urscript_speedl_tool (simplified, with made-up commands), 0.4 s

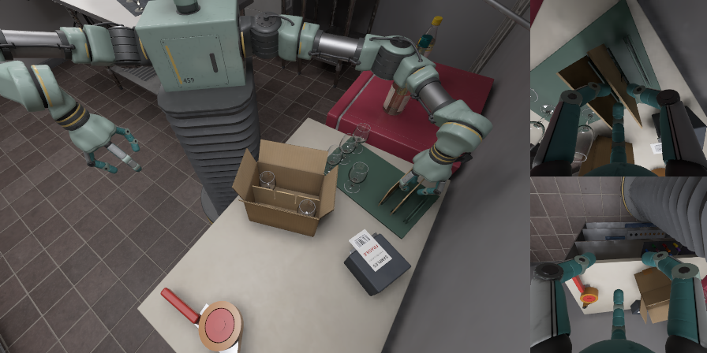R -401 494 390, 21 98 -1, 90 -19 40, 75, tips 0 -45 146, 40 23 146, -39 23 146. L 411 649 374, 0 100 0, 65 0 -76, 27, tips 0 22 147, 19 -11 146, -19 -11 146. Base. Camera 754, -5 83 55, 100 6 0

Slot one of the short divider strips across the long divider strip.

right: speedl(in_tool([0.000, 0.000, 0.000, 0.00, 0.00, 0.00]), a=5)
right: rq_move(120)
right: set_thumb([0.000, 0.000, 0.000])
right: set_index([0.000, 0.000, 0.000])
right: set_middle([0.000, 0.000, 0.000])
left: speedl(in_tool([-0.001, 0.005, 0.000, 0.00, 0.00, 0.00]), a=5)
left: rq_move(229)
left: set_thumb([0.000, -0.017, 0.000])
left: set_index([-0.012, 0.006, 0.000])
left: set_middle([0.009, 0.006, 0.000])
set_base([0.000, 0.000, 0.000])
